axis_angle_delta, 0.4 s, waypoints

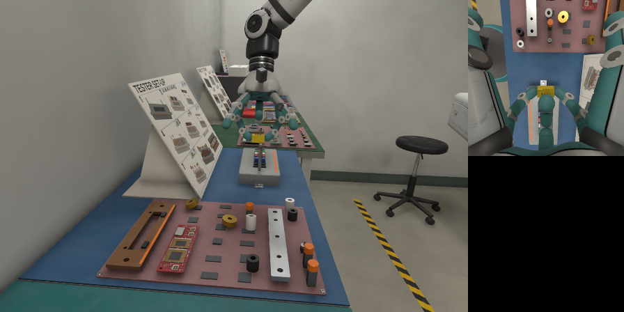R 572 71 142, -10 30 -95, 81 -54 -25, 92, tips 0 -119 127, 110 -36 130, 13 18 146, 13 -17 93, -21 -8 146. Camera 358 720 322, 37 -87 -32, -92 -40 2

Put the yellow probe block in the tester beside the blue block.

position: 2.1 -8.4 -1.7; rotation: -0.39 0.07 0.92 1.7; gripper: 8.9; thumb: 0.0 0.0 0.0; index: 0.2 0.0 -0.1; middle: -0.3 -0.3 -0.2; ring: 0.0 0.0 0.0; little: 0.3 0.2 -0.1
